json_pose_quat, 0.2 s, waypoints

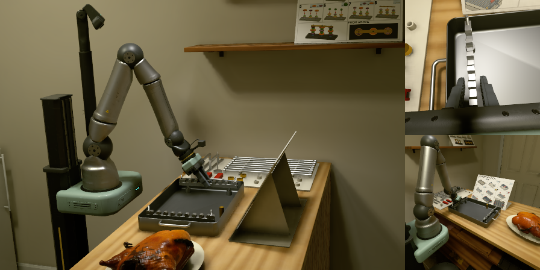R 455 109 46, 60 2 -80, 3 -100 0, 26. Base. Camera 1052 -1711 690, -31 92 -23, 95 31 -4
{"arm": {"position": [0.455, 0.109, 0.046], "rotation": [0.005, -0.950, -0.013, -0.313], "gripper": 0.026}, "base": [0.000, 0.000, 0.000]}

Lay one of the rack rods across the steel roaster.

{"arm": {"position": [0.455, 0.109, 0.066], "rotation": [0.005, -0.949, -0.013, -0.314]}}
